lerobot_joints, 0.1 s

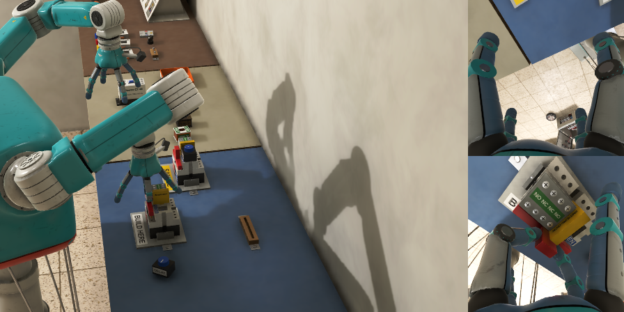R joints 113 31 -110 112 -77 54 22, 359 -55 109, 3 -2 -100, -33 -94 1, 17, tips 0 -16 120, 81 0 120, 0 14 120, -79 0 121. L joints 90 64 -60 112 -72 101 -20, 398 217 293, 0 0 -100, 0 -100 0, 126, tips 0 73 123, 73 0 123, 0 -73 123, -73 0 123. Torso joints 491. Base. Camera -299 -1539 1162, 46 74 -50, 85 -53 0
{"right_j1.pos": 112.9, "right_j2.pos": 30.8, "right_j3.pos": -109.6, "right_j4.pos": 111.6, "right_j5.pos": -76.5, "right_j6.pos": 53.5, "right_j7.pos": 22.4, "right_grip.pos": 14, "right_thumb_x.pos": 0.0, "right_thumb_y.pos": -16.0, "right_thumb_z.pos": 120.1, "right_index_x.pos": 80.6, "right_index_y.pos": 0.0, "right_index_z.pos": 120.2, "right_middle_x.pos": 0.0, "right_middle_y.pos": 14.5, "right_middle_z.pos": 119.7, "right_ring_x.pos": -79.0, "right_ring_y.pos": 0.0, "right_ring_z.pos": 120.7, "left_j1.pos": 90.0, "left_j2.pos": 63.7, "left_j3.pos": -59.8, "left_j4.pos": 111.9, "left_j5.pos": -72.1, "left_j6.pos": 101.5, "left_j7.pos": -19.5, "left_grip.pos": 100, "left_thumb_x.pos": 0.0, "left_thumb_y.pos": 72.7, "left_thumb_z.pos": 123.1, "left_index_x.pos": 72.8, "left_index_y.pos": 0.0, "left_index_z.pos": 123.1, "left_middle_x.pos": 0.0, "left_middle_y.pos": -72.8, "left_middle_z.pos": 123.1, "left_ring_x.pos": -72.8, "left_ring_y.pos": 0.0, "left_ring_z.pos": 123.1, "t1.pos": 491.0, "forward.pos": 0.0, "left.pos": 0.0, "turn_left.pos": 0.0}

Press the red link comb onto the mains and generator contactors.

{"right_j1.pos": 112.3, "right_j2.pos": 30.2, "right_j3.pos": -110.1, "right_j4.pos": 111.2, "right_j5.pos": -77.3, "right_j6.pos": 53.1, "right_j7.pos": 22.6, "right_grip.pos": 2, "right_thumb_x.pos": 0.0, "right_thumb_y.pos": 9.6, "right_thumb_z.pos": 101.5, "right_index_x.pos": 85.5, "right_index_y.pos": 0.0, "right_index_z.pos": 116.9, "right_middle_x.pos": 0.0, "right_middle_y.pos": -20.3, "right_middle_z.pos": 90.3, "right_ring_x.pos": -78.6, "right_ring_y.pos": 0.0, "right_ring_z.pos": 120.9, "left_j1.pos": 90.0, "left_j2.pos": 63.7, "left_j3.pos": -59.8, "left_j4.pos": 111.9, "left_j5.pos": -72.1, "left_j6.pos": 101.5, "left_j7.pos": -19.5, "left_grip.pos": 100, "left_thumb_x.pos": 0.0, "left_thumb_y.pos": 72.7, "left_thumb_z.pos": 123.1, "left_index_x.pos": 72.8, "left_index_y.pos": 0.0, "left_index_z.pos": 123.1, "left_middle_x.pos": 0.0, "left_middle_y.pos": -72.8, "left_middle_z.pos": 123.1, "left_ring_x.pos": -72.8, "left_ring_y.pos": 0.0, "left_ring_z.pos": 123.1, "t1.pos": 491.0, "forward.pos": -0.1, "left.pos": 0.0, "turn_left.pos": 0.0}
